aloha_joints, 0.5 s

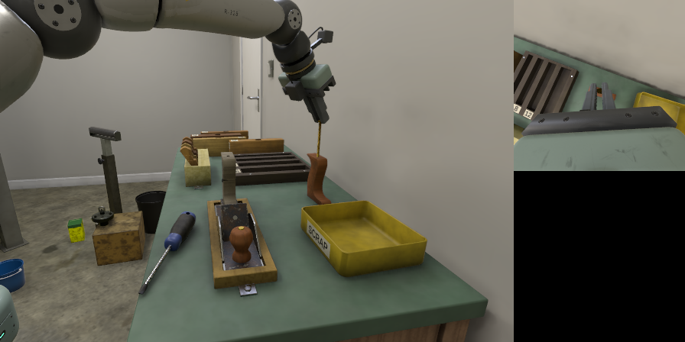R joints -25 43 4 49 -3 54 1, 734 345 203, 51 26 -82, 44 -90 -1, 9. Torso joints 418. Camera 464 -307 287, 17 94 -30, 98 -18 0
[-0.433, 0.755, 0.065, 0.847, -0.054, 0.938, 0.025, 0.08, 0.418]

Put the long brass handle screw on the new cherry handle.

[-0.430, 0.761, 0.064, 0.996, -0.055, 0.786, 0.030, 0.00, 0.418]
